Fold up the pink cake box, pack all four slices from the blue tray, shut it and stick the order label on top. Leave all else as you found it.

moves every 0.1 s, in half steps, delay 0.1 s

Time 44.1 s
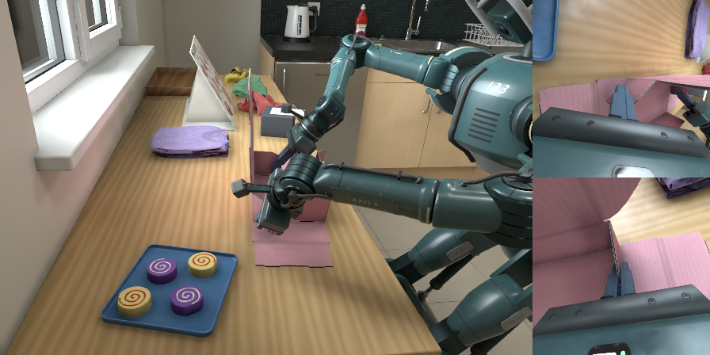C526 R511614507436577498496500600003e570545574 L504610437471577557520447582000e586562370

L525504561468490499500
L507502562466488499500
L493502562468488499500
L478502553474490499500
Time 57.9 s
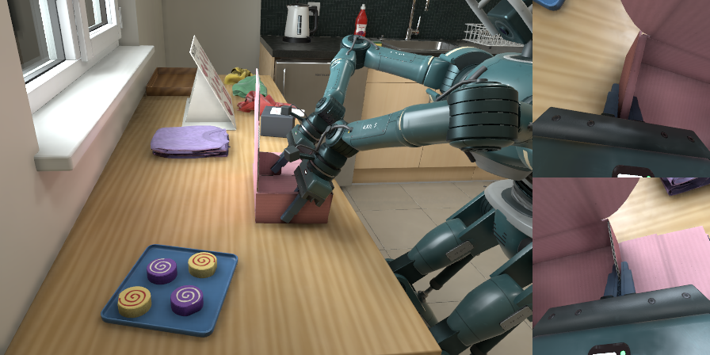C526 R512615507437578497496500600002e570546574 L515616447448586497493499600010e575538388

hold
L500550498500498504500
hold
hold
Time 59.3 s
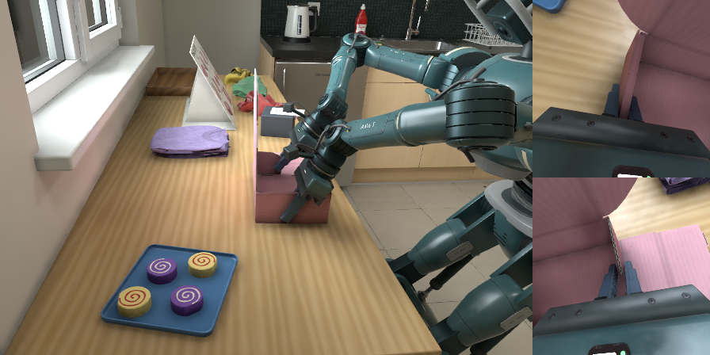C526 R515612507438579497496500600014e571544576 L515616447449586496494501600009e575538388

R573448523495496472500
R581458532492494460500
R585462536490494456500
R585464534490494454500
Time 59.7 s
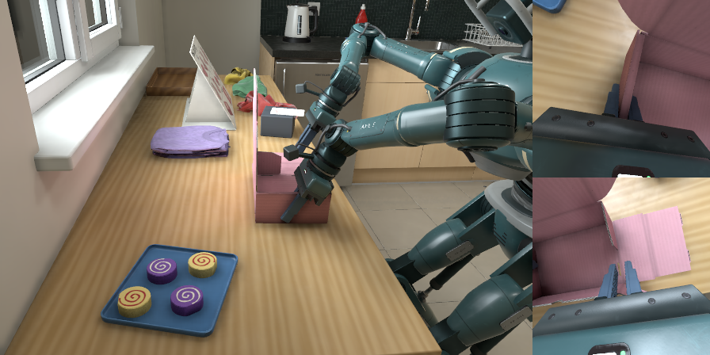C526 R533600513459591491493507600014e582537589 L515616447449586496493500600009e575538388

R571470527492494462500
R553480520493496470500
R545506518497498478500e519502517
R541532516501500484500
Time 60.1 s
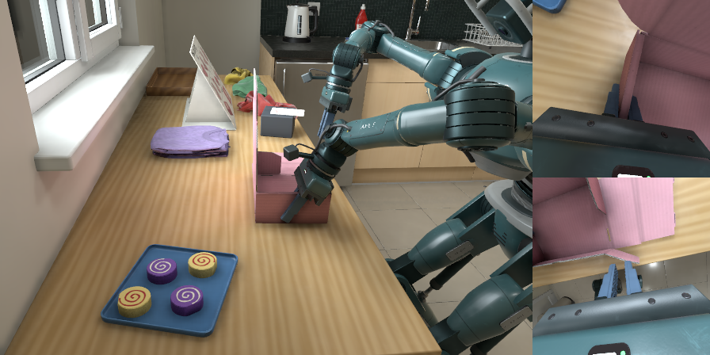C526 R547594518483597485492514599014e589537595 L515616447449586496493500600009e575538388

R531558513500500490500
R520574509500500492500
R504572508
R490562504
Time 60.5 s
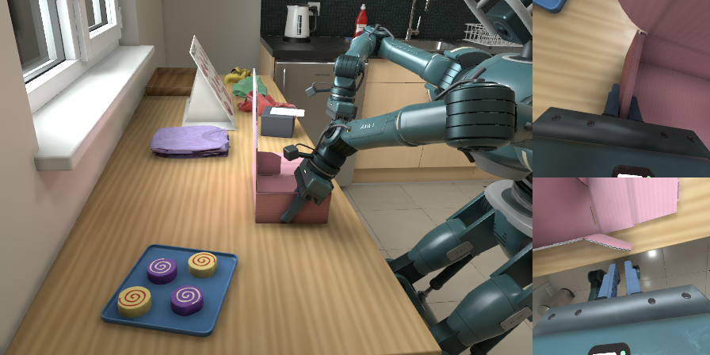C526 R553605521490598485493514599014e589541597 L515616447449586496493501600009e575538388

R466540503
R444518502e477498479
R428506501
R420504499
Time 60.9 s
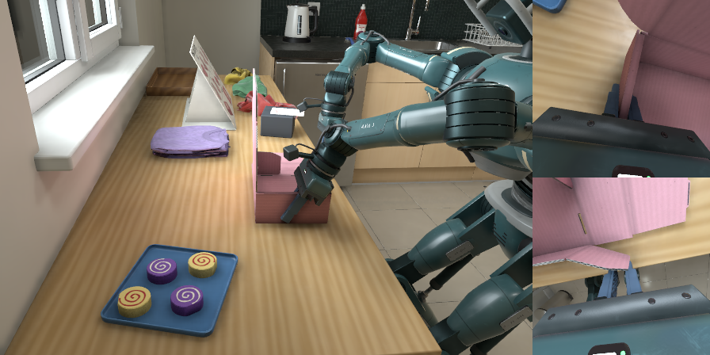C526 R544614521491598486493514599014e584544593 L515616447449586496493501600009e575538389

R423504485
R427500467
R442500445
R461500428
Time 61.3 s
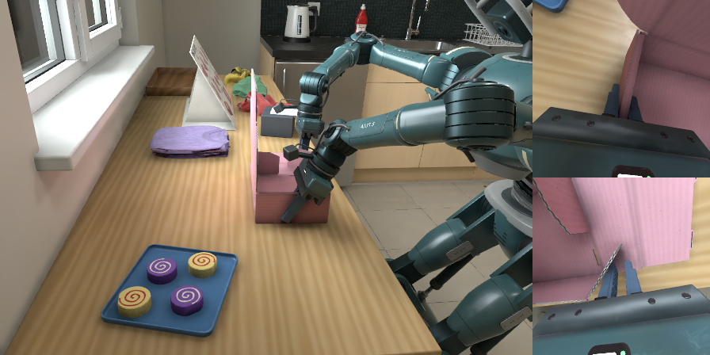C526 R530614518491599485493514599014e577545586 L515616447449586495492501600009e575538389

R489500421
R511500422e472492449
R531502437e484486463
R536496454
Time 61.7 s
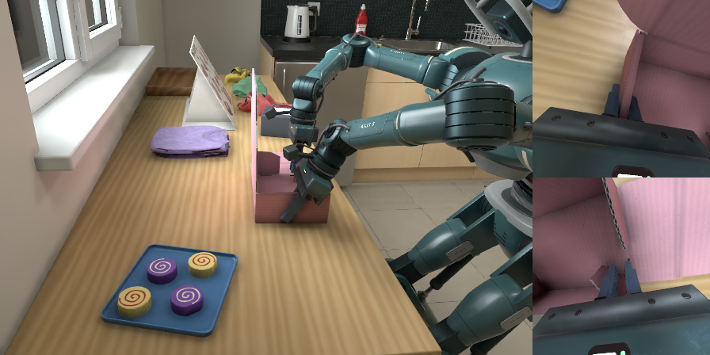C526 R527614500491599486493514599014e568543571 L515616447449586496493501600009e575538389

R507464474
R474432493
R464416510
R469420521
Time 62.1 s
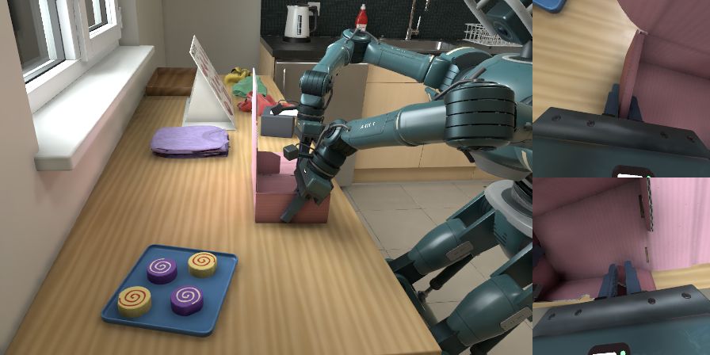C526 R528606495490598486493514599014e568540569 L515616447449586496493501600009e575538389

R481450517
hold
hold
hold
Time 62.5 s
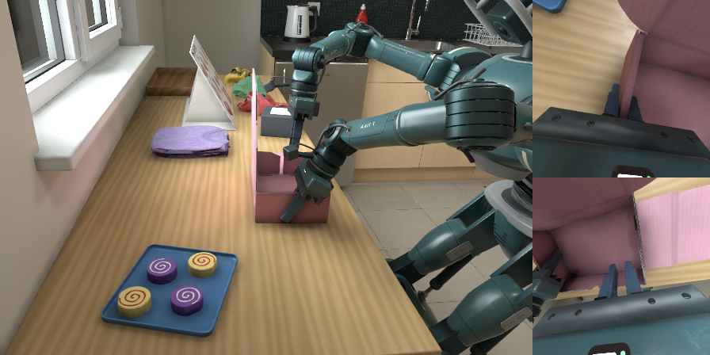C526 R524595498490598486493514599014e569536570 L515616447449586496493501600009e575538389

hold
hold
hold
R502500504498500502486
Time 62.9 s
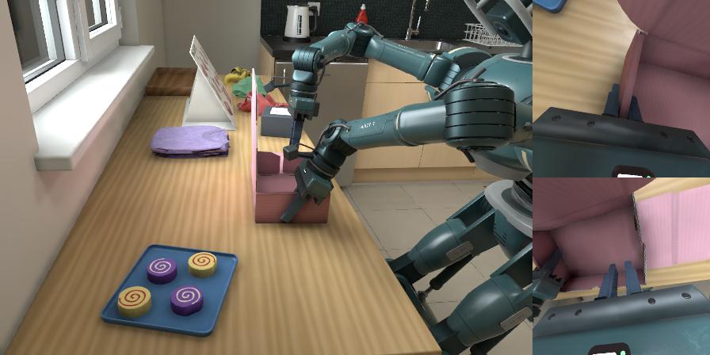C526 R524595498490598486493514599014e569536570 L515616447449586496493501600009e575538389

R515502525493496518500 L500508500
R532502549486494535500 L500502500
R547500568480492547500
R557500577478490555500
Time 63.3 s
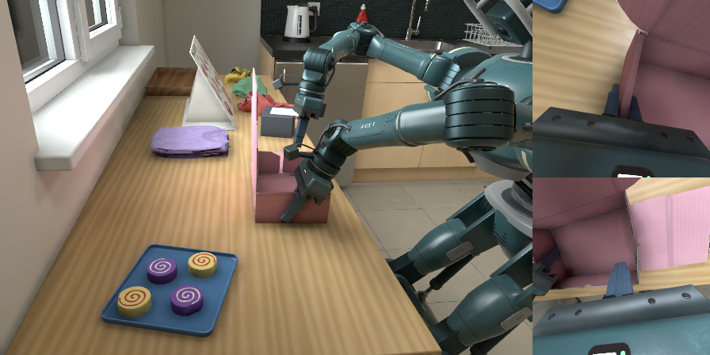C526 R527595504477595480488518598000e576537581 L515615447448585496493501600009e575538388

R561500577478488555500
R559502573480488551500
R542532556484492537500 L498504500506500502500
R520568537491496522500 L498502498514500503500
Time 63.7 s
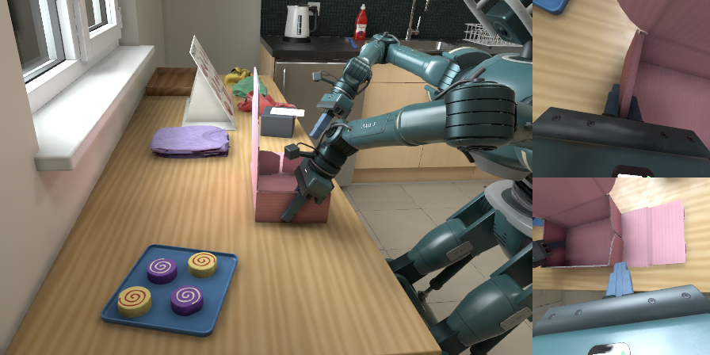C526 R540595520445574462472526592000e605548608 L515615447448585496493501600009e575538388

R505584522 L500502498522500503500e515508469
R497580516 L500500496524500503500
R482554509 L500500496522500503500
R468520501e470496493 L500498496518500503500
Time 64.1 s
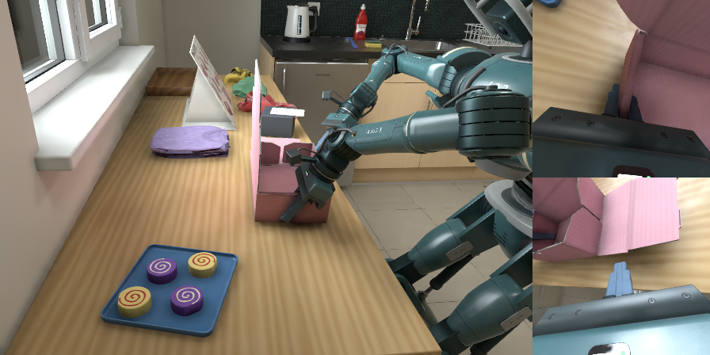C526 R542612526439567458467527590000e613557611 L515615446447584509493485599009e579540380

R456500496e467488485 L498498498512500503500
R450496496e461488482
R464494498 L500502502498500500500
R486490499 L500500502492500500500
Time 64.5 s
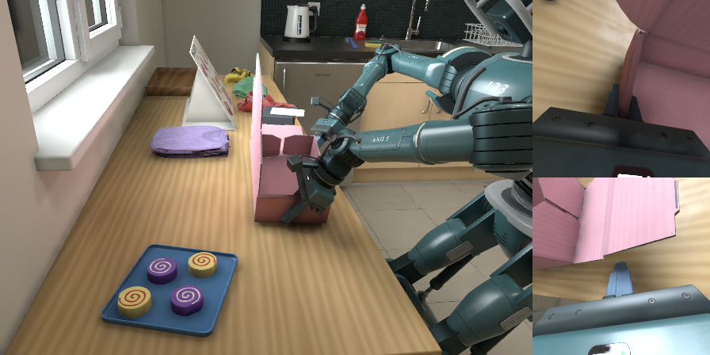C526 R532613525439567458467527591000e606554608 L515615446446583514493478597009e580541379

R498496500 L500502502486500499500
R500508500 L500502504482500499500
R500514498 L500504504480500499500
R500514494 L500504504478500501500
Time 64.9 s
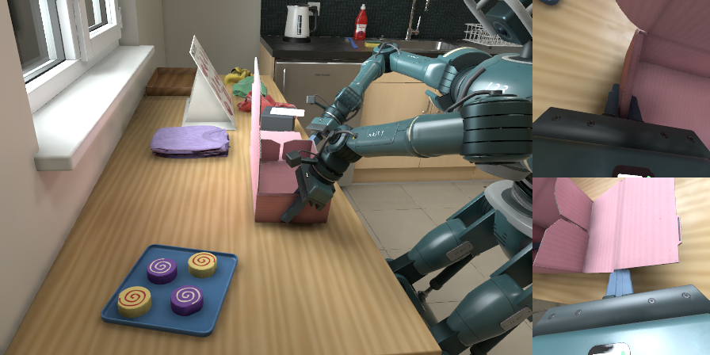C526 R532613525439567458468527591000e606554608 L515615446447585507493488599009e578540382

R501502488 L500506504480502501500
R501488482 L500506504482502501500
R499472476496498498500 L500506502488500501500e489490526
R499462470492496494500
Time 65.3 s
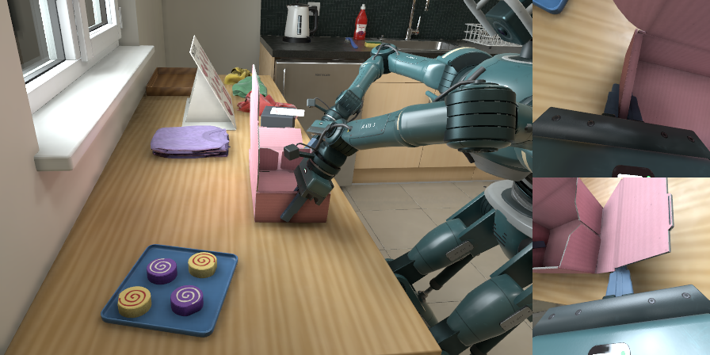C526 R532613523439567458468528591000e603554607 L515615447448585495492501600009e575537390

R497464468487494487500
R498468464479492483500 L500506498494502502500
R494476462473492481500
R491480466471494477500 L500504498496502504500
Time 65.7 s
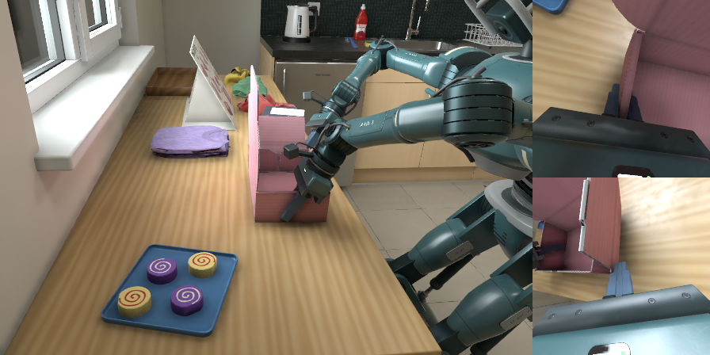C526 R532606517447568449467539586000e601551606 L515615447448585495492501600009e575537390

R493488478479496483500
hold
hold
hold
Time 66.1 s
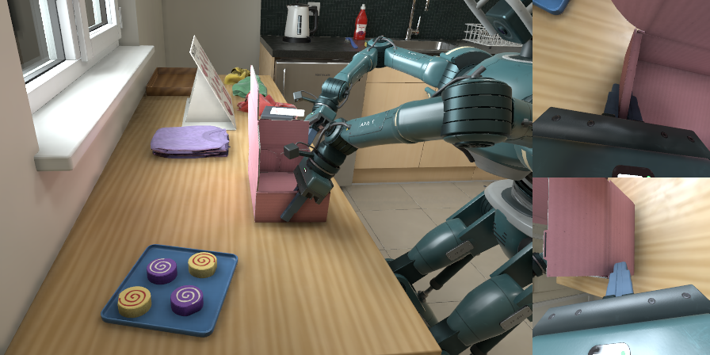C526 R530604512456565438470554578000e598550604 L515615447448585494492502600009e575537390

R484494501494494492540
R470488501487488483540e488518495 L500506500498502502500
R466482499483484481540e484532493 L500506500
R474478495483486479540e477532487
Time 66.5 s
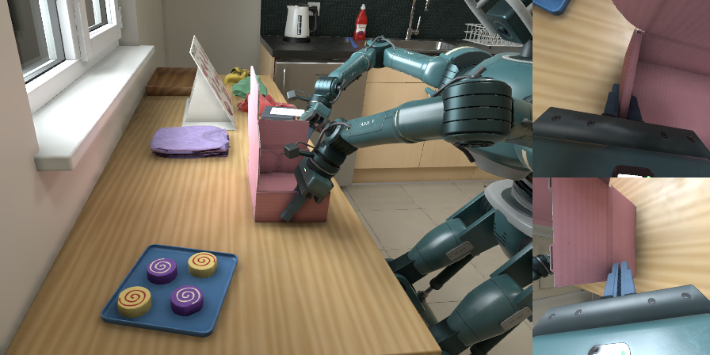C526 R527602512463565433470560575007e597551604 L515615447448585494491502600009e575537390

R481472487485490475540
R487476475489490475536
R490484464493490478500
R492496454499488478500
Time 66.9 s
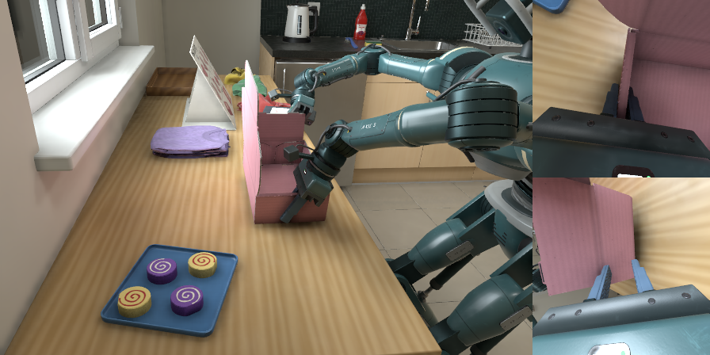C526 R522598511480563425475571566041e591555600 L514615446448585497492498600013e576538387

R496512448507488480500
R494524446521490483500
R494532446535492485500
R492538446542498494500
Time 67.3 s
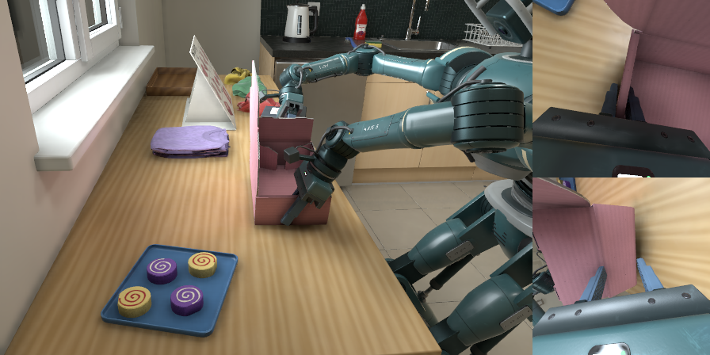C526 R518598508494571430481568571054e580552590 L515615444448586497492499600014e577538386

R486540445544504502500e447454428
R473540479547510514500e465450440
R470538497547512524500e476450449
R470538503543512532500
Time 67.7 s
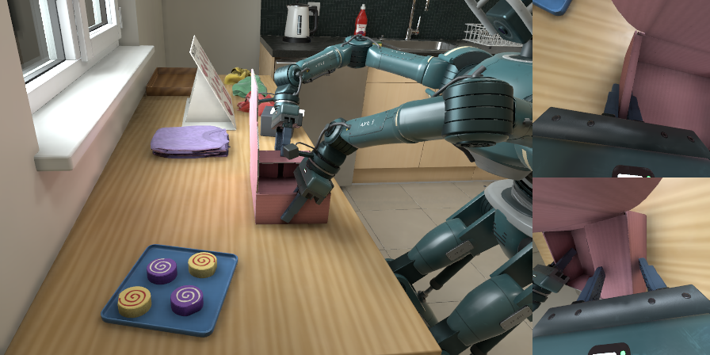C526 R515605501489589456481541589061e572542577 L515615446449586493492503600009e575537390

R472530511540514536500
R475524519536516538500
R481520519530514535500
R489512514519508523500
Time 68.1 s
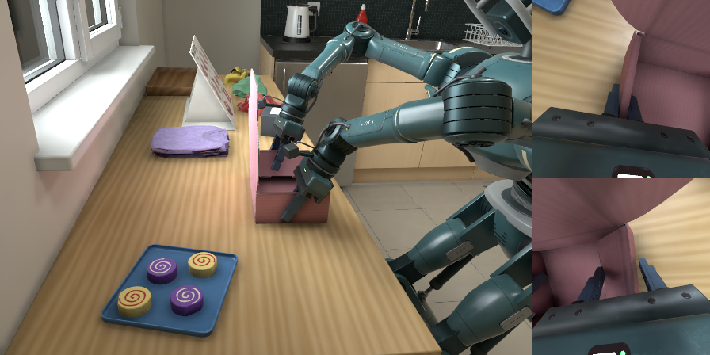C526 R510611503462591485484509598060e570534569 L515615447449586494492502600009e575537390

R496506506
hold
hold
R504504506504506510460
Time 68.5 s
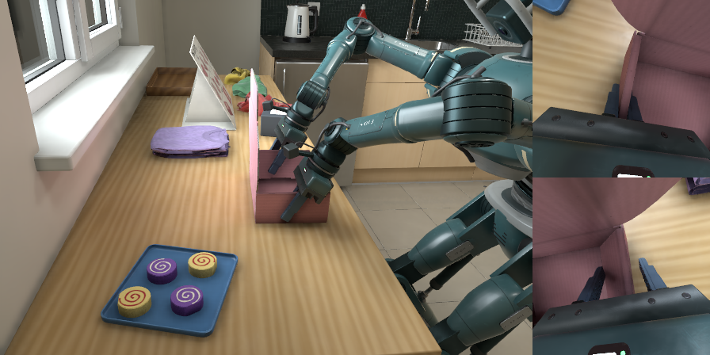C526 R509612504455589491485503599060e570533568 L515615447449586494492502600009e575537390

R510506508505510518460e502500504
R508506508503506512460e502510510
R502504506500502504460e501512512
R500500506500500500460e502508510
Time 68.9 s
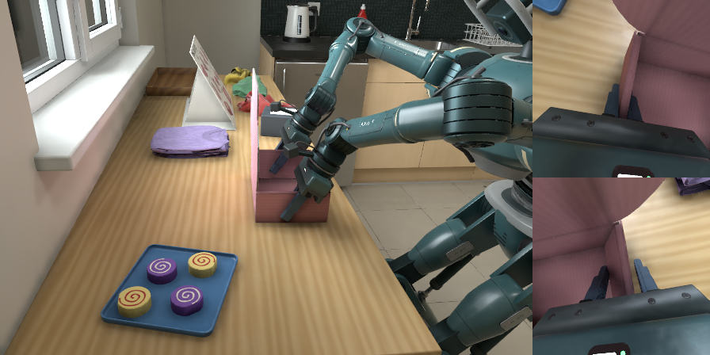C526 R510613505447585495490500599040e570534568 L515615448448585495494502600009e575537390

hold
hold
hold
hold
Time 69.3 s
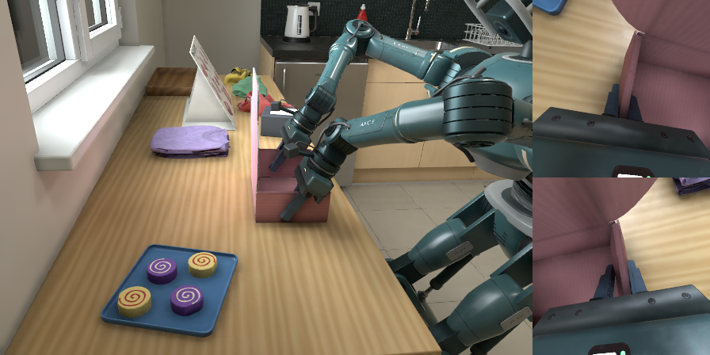C526 R510613506448585493490502599023e570535570 L515615448448585495494502600009e575537390

R500500502
hold
hold
hold
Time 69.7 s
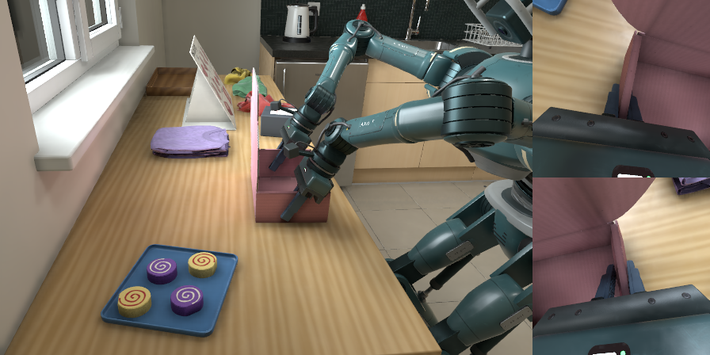C526 R510613506448585493490502599021e570535570 L515615448448585495493502600009e575537390

hold
R500498500
R500496500
R500494500
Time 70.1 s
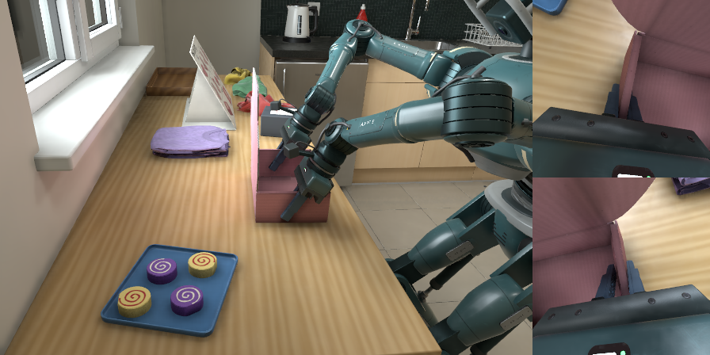C526 R510612506448585494490502600019e570535570 L515615448448585495493502600009e575537390

R500492500
hold
R500496498
hold
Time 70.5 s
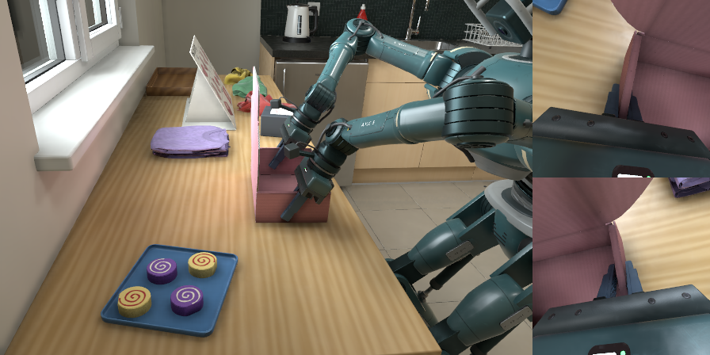C526 R510611506448585494490501600016e570534570 L515615447448585496493501600009e575537389

hold
hold
hold
hold
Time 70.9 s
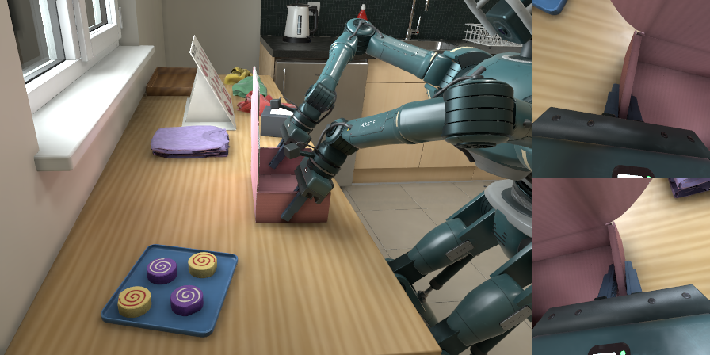C526 R510611506448585494490501600015e570534570 L515615447448585496493501600009e575537389

hold
hold
hold
hold
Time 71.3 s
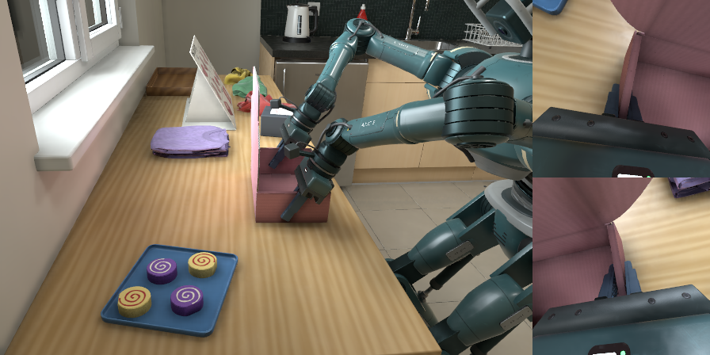C526 R510611506448585495490500600014e570534570 L515615447448585496493501600009e575537389

hold
R500498494
R500498492500498502497
R500504492
